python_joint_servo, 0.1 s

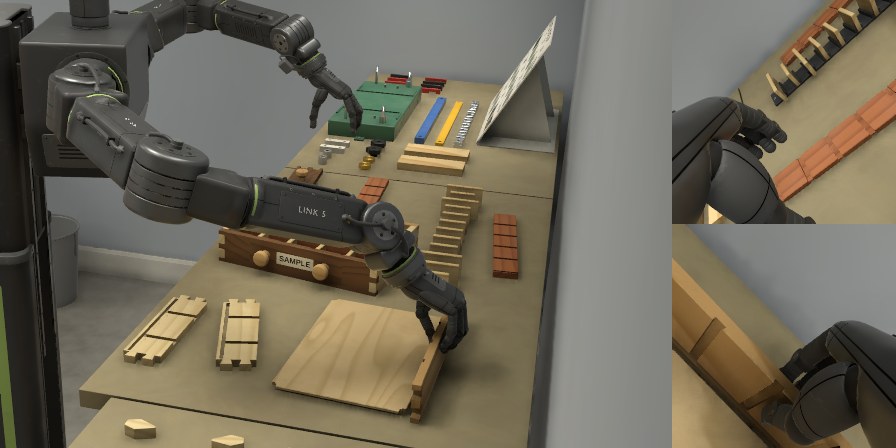R joints 83 65 -100 83 60 -40 46, 610 -423 41, 6 0 -100, 98 -19 6, 5, tips 13 29 104, 18 47 105, 1 46 104, -10 44 103, -25 42 91. L joints 109 78 -110 122 73 -55 35, 485 289 149, 0 0 -100, -97 26 0, 72, tips 13 3 104, 17 -82 105, 3 -82 105, -11 -82 102, -24 -83 89. Torso joints 720. Base. Camera 368 -1660 720, 6 92 -38, 100 -5 4
right.servo_j([1.453, 1.129, -1.753, 1.440, 1.052, -0.693, 0.808])
right.gripper.move(0.005)
right.move_thumb(0.013, 0.029, 0.104)
right.move_index(0.018, 0.047, 0.105)
right.move_middle(0.001, 0.046, 0.104)
right.move_ring(-0.010, 0.044, 0.103)
right.move_little(-0.025, 0.042, 0.091)
left.servo_j([1.911, 1.358, -1.924, 2.124, 1.269, -0.960, 0.610])
left.gripper.move(0.072)
left.move_thumb(0.013, 0.003, 0.104)
left.move_index(0.017, -0.082, 0.105)
left.move_middle(0.003, -0.082, 0.105)
left.move_ring(-0.011, -0.082, 0.102)
left.move_little(-0.024, -0.083, 0.089)
torso.move(0.720)
base.move(0.000, 0.000, 0.000)

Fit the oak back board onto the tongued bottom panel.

right.servo_j([1.453, 1.126, -1.754, 1.441, 1.052, -0.706, 0.817])
right.gripper.move(0.000)
right.move_thumb(0.013, 0.067, 0.081)
right.move_index(0.016, 0.021, 0.090)
right.move_middle(0.004, 0.034, 0.098)
right.move_ring(-0.009, 0.039, 0.100)
right.move_little(-0.024, 0.041, 0.091)
